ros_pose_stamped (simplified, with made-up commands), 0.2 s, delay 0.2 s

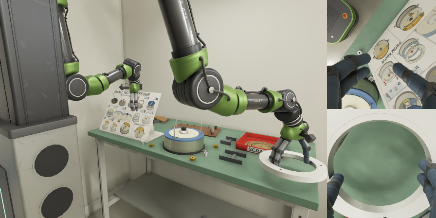R 535 -486 74, 0 0 -100, -71 71 0, 116, tips 0 -69 147, 12 64 149, -12 64 149. L 512 272 193, 0 0 -100, 82 57 0, 34, tips 0 26 145, 12 -25 147, -12 -25 147. Base. Camera -270 -506 409, 79 58 -20, 59 -80 -1
right_pose: {position: {x: 0.5350, y: -0.4858, z: 0.0740}, orientation: {x: -0.382, y: 0.924, z: 0.000, w: 0.001}}
right_gripper: {position: 0.1155}
right_thumb: {thumb_x: 0.0000, thumb_y: -0.0687, thumb_z: 0.1468}
right_index: {index_x: 0.0115, index_y: 0.0640, index_z: 0.1490}
right_middle: {middle_x: -0.0115, middle_y: 0.0639, middle_z: 0.1492}
left_pose: {position: {x: 0.5119, y: 0.2716, z: 0.1932}, orientation: {x: -0.464, y: -0.886, z: 0.000, w: 0.002}}
left_gripper: {position: 0.0336}
left_thumb: {thumb_x: 0.0000, thumb_y: 0.0258, thumb_z: 0.1454}
left_index: {index_x: 0.0115, index_y: -0.0247, index_z: 0.1466}
left_middle: {middle_x: -0.0115, middle_y: -0.0251, middle_z: 0.1467}
base: {forward: 0.0000, left: 0.0000, turn_left: 0.000}

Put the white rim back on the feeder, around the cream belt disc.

right_pose: {position: {x: 0.5384, y: -0.4570, z: 0.1618}, orientation: {x: -0.390, y: 0.921, z: -0.003, w: -0.002}}
right_gripper: {position: 0.1261}
right_thumb: {thumb_x: 0.0000, thumb_y: -0.1076, thumb_z: 0.1219}
right_index: {index_x: 0.0115, index_y: 0.0969, index_z: 0.1328}
right_middle: {middle_x: -0.0115, middle_y: 0.0963, middle_z: 0.1334}
left_pose: {position: {x: 0.5115, y: 0.2719, z: 0.1932}, orientation: {x: -0.464, y: -0.886, z: 0.000, w: 0.002}}
left_gripper: {position: 0.0331}
left_thumb: {thumb_x: 0.0000, thumb_y: 0.0253, thumb_z: 0.1453}
left_index: {index_x: 0.0115, index_y: -0.0250, index_z: 0.1466}
left_middle: {middle_x: -0.0115, middle_y: -0.0257, middle_z: 0.1467}
base: {forward: -0.0001, left: 0.0002, turn_left: 0.000}
